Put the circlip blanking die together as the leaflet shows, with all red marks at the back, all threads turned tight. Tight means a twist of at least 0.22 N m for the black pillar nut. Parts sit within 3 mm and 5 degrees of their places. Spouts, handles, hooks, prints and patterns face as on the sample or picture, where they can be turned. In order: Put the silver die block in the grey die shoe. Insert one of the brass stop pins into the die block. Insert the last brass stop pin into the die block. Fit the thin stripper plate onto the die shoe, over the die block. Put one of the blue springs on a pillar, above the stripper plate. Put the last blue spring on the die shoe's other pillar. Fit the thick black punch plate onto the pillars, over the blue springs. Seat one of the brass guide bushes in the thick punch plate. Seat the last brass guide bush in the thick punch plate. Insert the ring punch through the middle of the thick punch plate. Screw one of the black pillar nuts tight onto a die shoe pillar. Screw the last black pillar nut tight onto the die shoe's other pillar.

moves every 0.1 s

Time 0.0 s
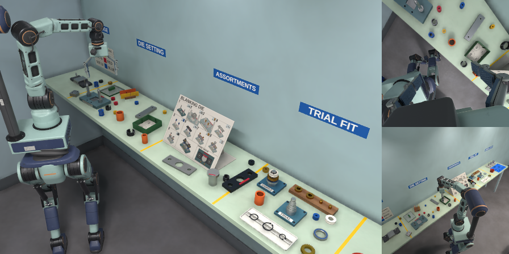C532 R376689686499600500598501518138e315610624

R500500500500500500460
R496502505500498500460
R489506514500496500460
R479511526500493500460
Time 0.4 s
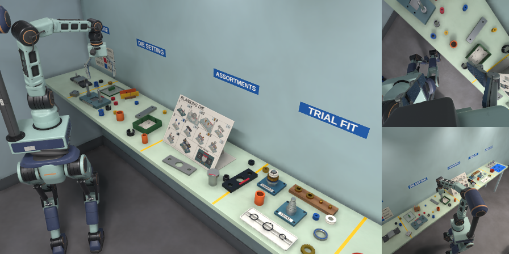C532 R373691690499600500597501522115e315610625

R471515536500490500460
R464518544500487500460
R461519549500486500500
R459521550501486500500
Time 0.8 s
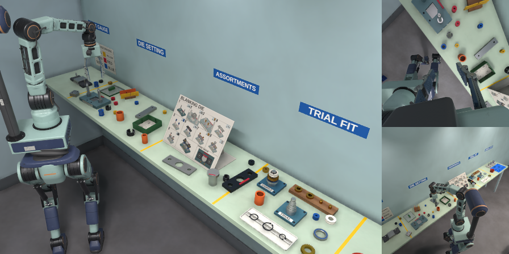C532 R360698706500600499593501538068e314609635

R458521551501486500500
R458521550501486501500
R459521550501485501500
R460521550501485500500
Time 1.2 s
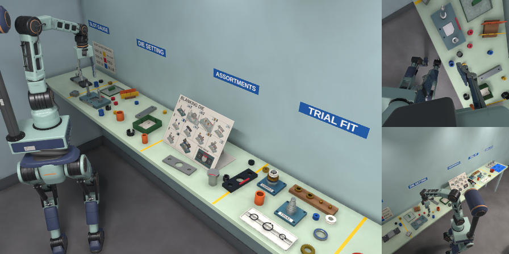C532 R340708730500600499581501559068e308609653

R459521551501485500500
R458521552501486501500
R458521551501486501500
R459520550501486501500
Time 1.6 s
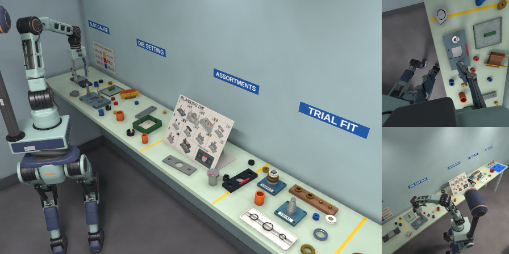C532 R322717752500600499566501575068e299615672

R459520551502485500500e480522541
R460520551502485500500
R460520550501486501500
R462524548501487501500
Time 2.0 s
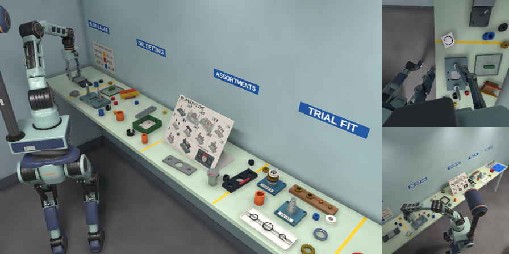C532 R305726774500600498549501587068e292627691

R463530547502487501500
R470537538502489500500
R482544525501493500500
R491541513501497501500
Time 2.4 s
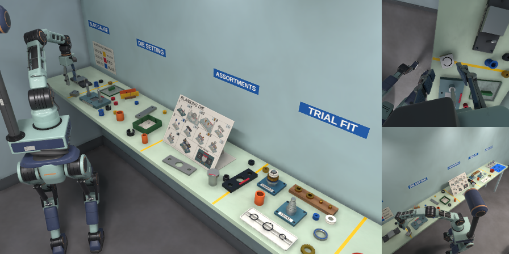C532 R294743788500600498536501593068e287642706

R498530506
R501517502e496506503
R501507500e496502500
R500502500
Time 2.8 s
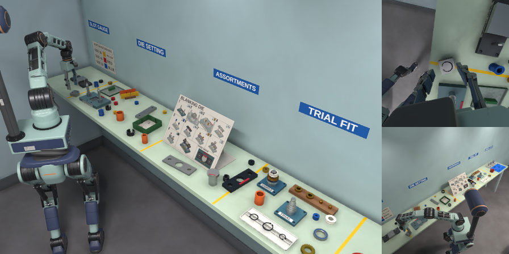C532 R293750788500600499536501593068e286646708

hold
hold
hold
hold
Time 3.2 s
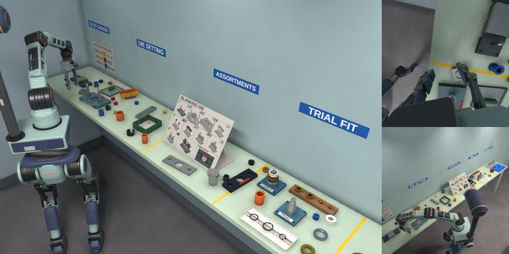C532 R294750788500600500536500593068e286646708

R508500503
R516501506500499500500
R523506509
R524512510
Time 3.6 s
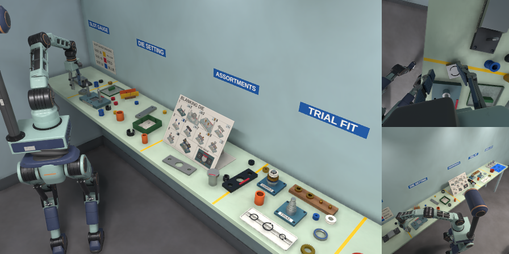C532 R301751791500600499536501593068e290647711

R516520507
R507525503
R500521501
R500514500
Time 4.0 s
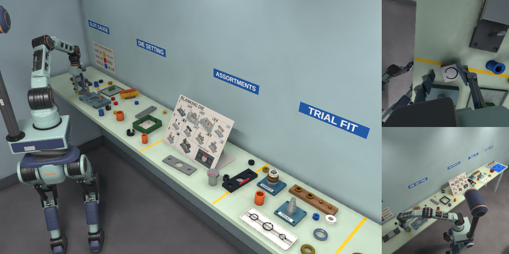C532 R304759793500600500535500594068e292653714

R500508499
R499508498
R499508498
hold
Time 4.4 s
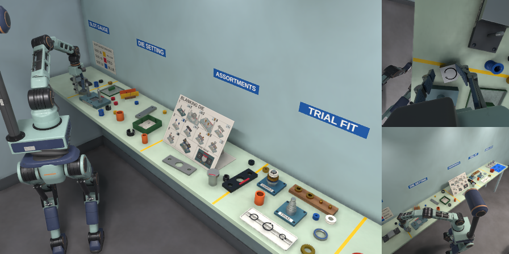C532 R304760793501600502535498593068e292652714

hold
hold
hold
R499501496
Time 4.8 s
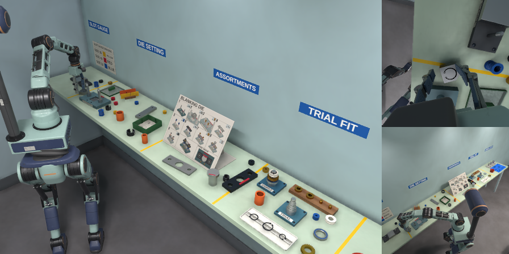C532 R304760793501600502535498593067e291652714

R499496496
R499492498
R500490500
R500493500
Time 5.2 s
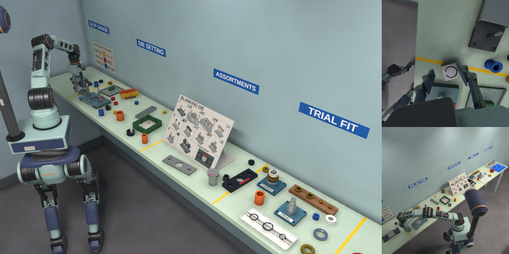C532 R304757793500600500535500594068e292651713

hold
hold
hold
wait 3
R509502504
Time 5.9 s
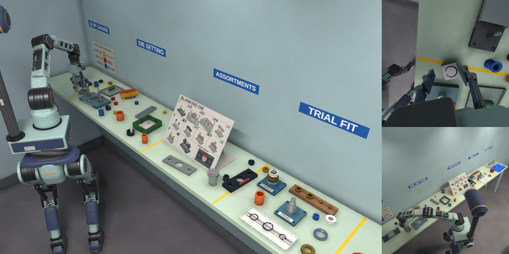C532 R304757793500600500535500594068e292651713

R516506507500499500500
R513511505
R504513502
R499510500
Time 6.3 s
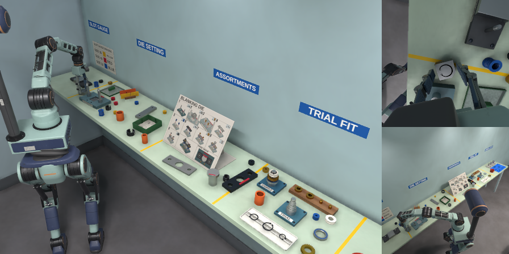C532 R308761794500600499535501594068e295655716

hold
hold
R500500500
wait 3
R500500500500500500460
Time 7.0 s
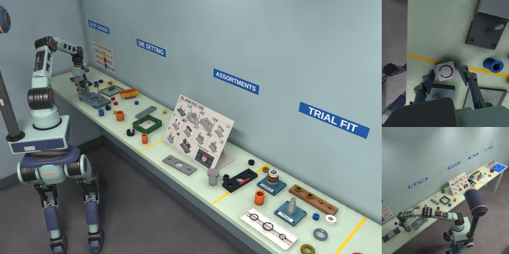C532 R308762794500600500535500594068e295655716

R500500500500500500460
R500500500500500500460
R500500500500500500460
R500500499500500500490
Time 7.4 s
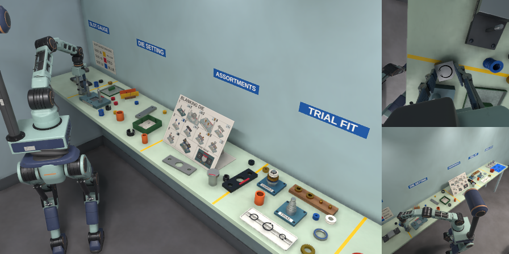C532 R308762794500600500535500594052e295655716

R500500500500500500490
R500495500500500500490
R500485500
R500469500
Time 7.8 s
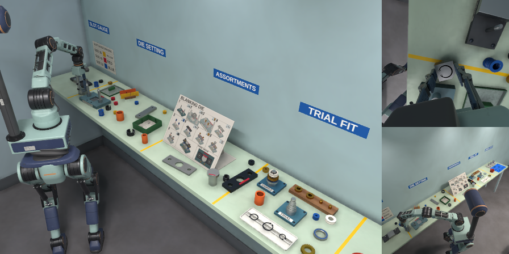C532 R308760794500600499535501594052e295654715

R500455500e497483489
R501447499500501500500
R504445496500502500500
R512450487500504499500
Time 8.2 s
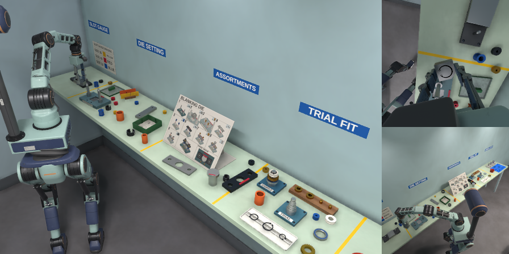C532 R309739794500600500536500593052e295646710

R522461475500508500500
R530475465500512500500
R535488461500514500500
R536496459499514500500
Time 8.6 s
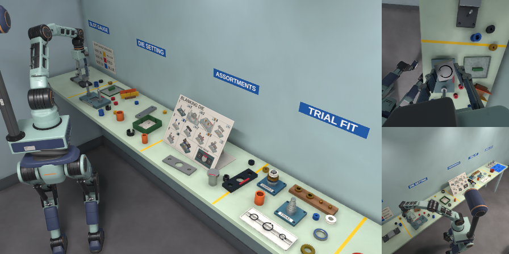C532 R320728780500600501550499586052e298632699

R536499459499514500500e506481478
R531509464499512500500
R521526475499508500500
R512541486499505499500
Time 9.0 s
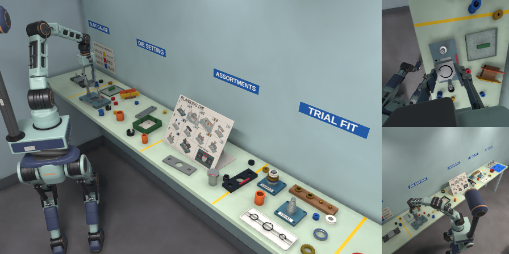C532 R333733765499600501565500576052e301627693

R504547495
R500541498
R500528500
R500516500
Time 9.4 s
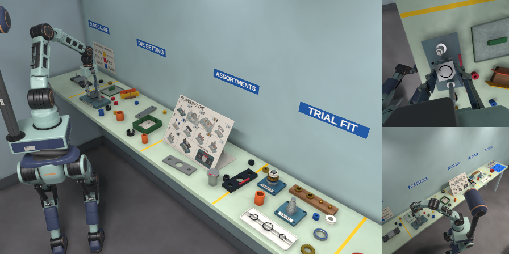C532 R335751764500600500566500575052e301632699

R500506500
hold
hold
hold
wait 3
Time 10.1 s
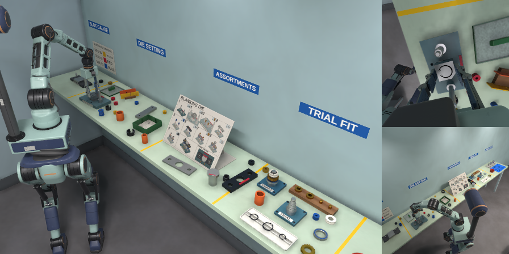C532 R335753764500600500566500575052e302633700

R501503499500501500500
R502508499500502500500
R501509499
R500506500
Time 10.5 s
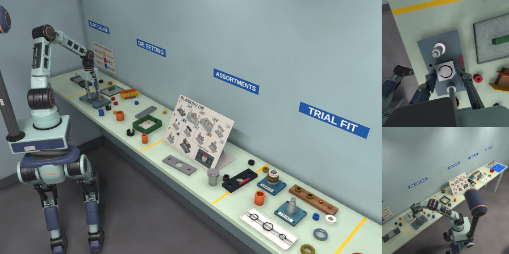C532 R335757764500600500567500574052e302634701

R500504500
R499505499
hold
R500500499
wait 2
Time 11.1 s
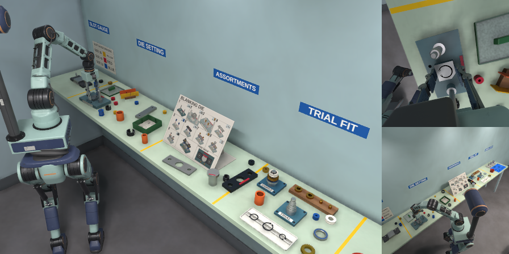C532 R335758764500600500567500574052e302635702

hold
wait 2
R499502500500500500512
hold
hold
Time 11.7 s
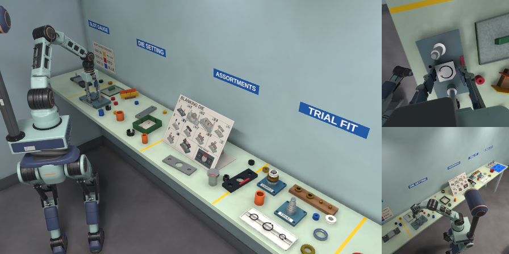C532 R335759763500600500567500574065e302635702

hold
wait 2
R500497500
R500492500e497493501
R500484500e497485501
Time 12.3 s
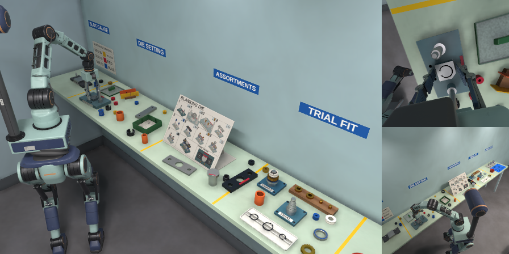C532 R335757763500600500567500574064e302634702

R500477500e499479500
R500474499e500477498
R500476499e500478499
R500479500e500479500
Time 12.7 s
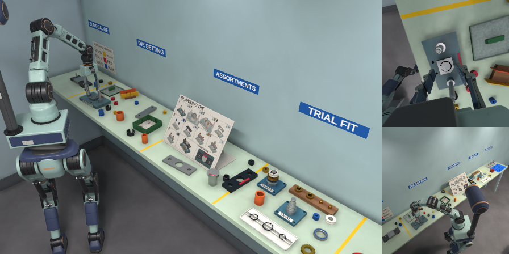C532 R335747763500600500567500574064e301624701

R500480500e500480501
R500480500e500480501
R500480500e500480501
R500486500e501483503
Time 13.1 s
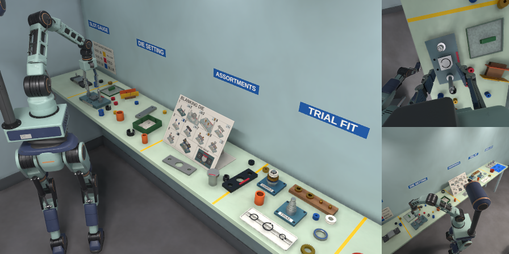C532 R335738763500600500567500574064e301615702

R500493500e501490503
R500499500
hold
hold
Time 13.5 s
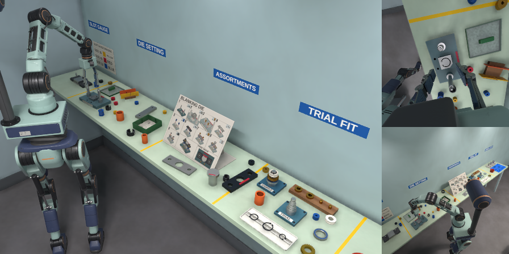C532 R335737763500600500567500574064e302613702

hold
R500489500500500500464
R503479497
R512478485500503500500
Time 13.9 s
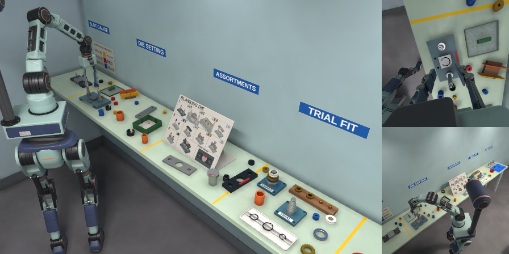C532 R335732763500600500567500574054e302611700

R523484471500505500500
R531491462500507500500
R533497459500507500500
R533500458499508500500
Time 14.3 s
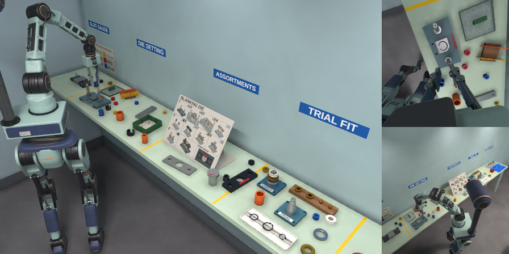C532 R347728748500600501574500567028e307604692

R533500458499508500500e511491487
R533500458499507500500
R534500457499507500500
R534500457500508500500
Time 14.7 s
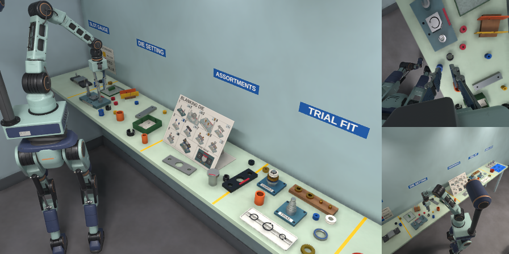C532 R359728732499600500580500560028e313600686

R533500458500508499500
R533499458499508499500
R533500458499507500500
R533500459499507500500
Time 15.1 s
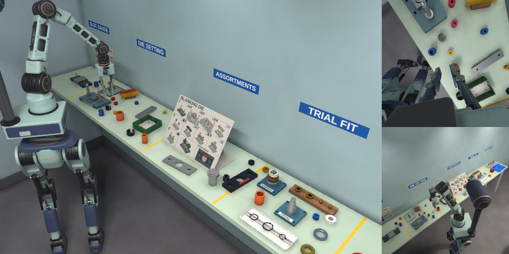C532 R375728711499600500587500549028e320597680

R530500463499507500500e513500496
R522500471500505499500e509501498
R515500480500503499500e507500498
R508500490
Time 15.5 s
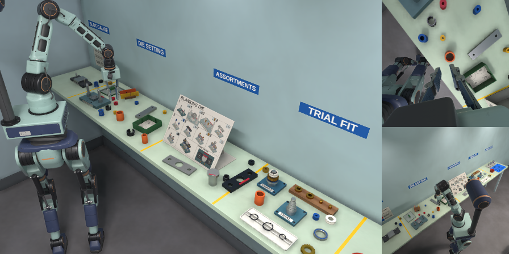C532 R384728699500600501591500542028e325597678

R503500497499501500500
hold
hold
hold
